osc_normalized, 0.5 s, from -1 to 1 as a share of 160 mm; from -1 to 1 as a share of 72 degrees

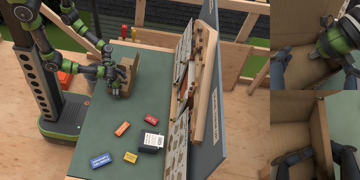R 520 -153 22, 26 -31 -91, -12 -95 29, 4, tips 0 -9 124, 12 12 127, -12 11 127. L 493 -77 88, 69 -54 -47, -53 -83 17, 126, tips 0 74 144, 12 -70 146, -12 -70 146. Base. Camera 703 -1162 1472, -5 60 -80, 98 16 6

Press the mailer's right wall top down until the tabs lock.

[0.005, -0.003, -0.004, 0.000, 0.000, 0.000, 1.00, 0.000, 0.007, 0.000, 0.000, -0.009, 0.001, 0.000, 0.000, 0.000, -0.015, -0.030, 0.213, 0.049, -0.027, 0.004, -0.84, 0.000, 0.008, 0.007, 0.000, -0.012, -0.001, 0.000, -0.013, -0.001, 0.000, 0.000, 0.000]
